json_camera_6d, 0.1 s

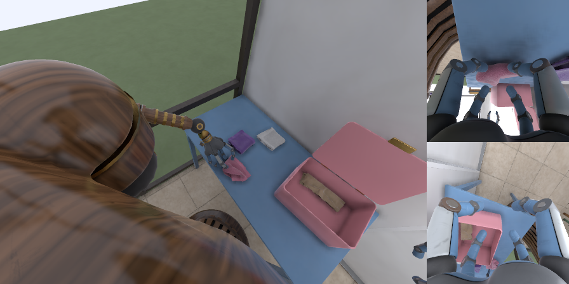R 684 414 468, 0 53 85, -98 15 -9, 90, tips 0 -55 179, 54 0 179, 0 54 179, -54 0 179. L 73 117 924, 56 72 41, -2 -49 87, 68, tips 0 44 179, 44 0 179, 0 -44 179, -44 0 179. Base. Head 35 58. Camera 1686, 0 -53 -85
{"right": {"position": [0.684, 0.414, 0.468], "rotation": [0.175, 0.834, -0.524, -0.985, 0.149, -0.092], "gripper": 0.090, "thumb": [0.000, -0.055, 0.179], "index": [0.054, 0.000, 0.179], "middle": [0.000, 0.054, 0.179], "ring": [-0.054, 0.000, 0.179]}, "left": {"position": [0.073, 0.117, 0.924], "rotation": [-0.831, 0.494, 0.258, -0.019, -0.488, 0.873], "gripper": 0.068, "thumb": [0.000, 0.044, 0.179], "index": [0.044, 0.000, 0.179], "middle": [0.000, -0.044, 0.179], "ring": [-0.044, 0.000, 0.179]}, "base": [0.000, 0.000, 0.000], "head": [0.612, 1.012]}

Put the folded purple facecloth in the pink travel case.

{"right": {"position": [0.684, 0.414, 0.468], "rotation": [0.175, 0.834, -0.524, -0.985, 0.149, -0.092], "gripper": 0.089, "thumb": [0.000, -0.055, 0.179], "index": [0.055, 0.000, 0.179], "middle": [0.000, 0.055, 0.179], "ring": [-0.055, 0.000, 0.179]}, "left": {"position": [0.064, 0.109, 0.924], "rotation": [-0.835, 0.487, 0.255, -0.024, -0.495, 0.868], "gripper": 0.068, "thumb": [0.000, 0.043, 0.178], "index": [0.044, 0.000, 0.179], "middle": [0.000, -0.044, 0.179], "ring": [-0.044, 0.000, 0.179]}, "base": [0.000, 0.000, 0.000], "head": [0.611, 1.012]}
